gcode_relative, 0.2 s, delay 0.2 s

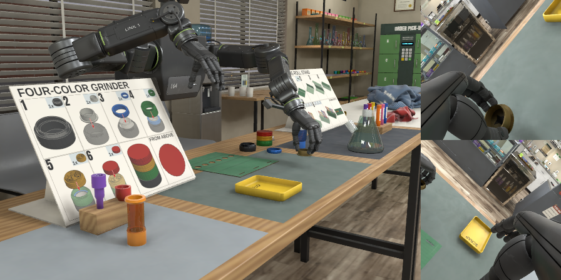R 456 -340 248, 0 0 -100, 100 0 0, 81, tips 13 -10 103, 18 89 104, 3 89 105, -11 90 102, -24 88 86. L 634 -93 56, 0 0 -100, -97 25 0, 31, tips 13 -17 104, 18 -60 105, 3 -60 106, -10 -54 102, -23 -55 92. Base. Camera 1130 -1302 319, -56 81 -18, 83 56 0

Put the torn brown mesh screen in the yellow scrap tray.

T1 G91 G1 X0.0 Y2.3 Z0.8
T2 G91 G1 X0.0 Y2.0 Z0.2 A-0.2 B0.0 C0.0 S15.9
M100 (base) 1.1 -15.0 0.0
